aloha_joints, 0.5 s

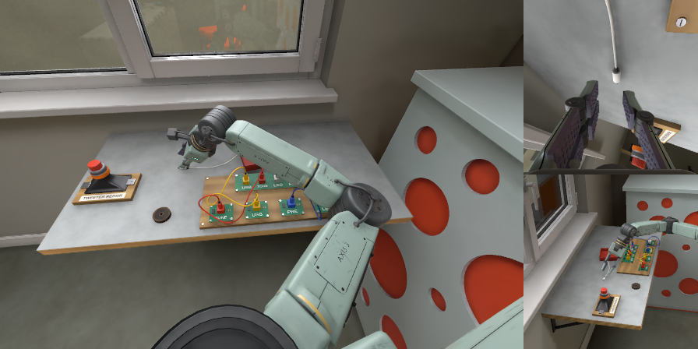R joints 68 78 -78 112 -101 63 -27, 808 -10 61, 54 40 -74, -82 44 -36, 30. Torso joints 578. Camera 230 -32 528, 64 -27 -72, -39 -92 0
[1.183, 1.363, -1.358, 1.951, -1.759, 1.102, -0.468, 0.25, 0.578]

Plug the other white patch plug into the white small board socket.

[1.164, 1.305, -1.398, 1.872, -1.702, 1.067, -0.660, 0.17, 0.578]
